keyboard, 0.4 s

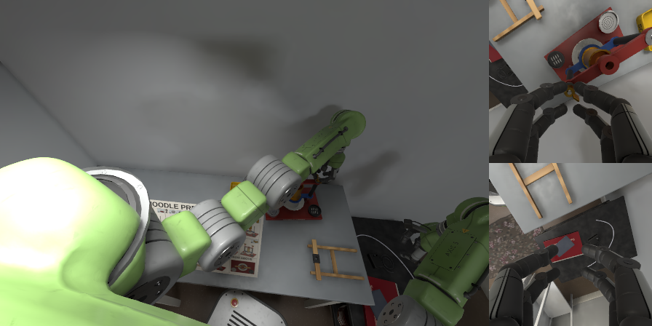R 541 659 176, 0 100 0, 48 0 88, 31, tips 18 -24 147, 18 23 147, -18 23 147, -18 -23 146. L 299 606 443, 0 100 0, -82 0 58, 8, tips 19 12 146, 18 -12 146, -18 -12 147, -18 12 147. Base. Head 28 50. Camera 848, 0 77 64, 100 0 0

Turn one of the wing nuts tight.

L> d1 f5 q43 x1
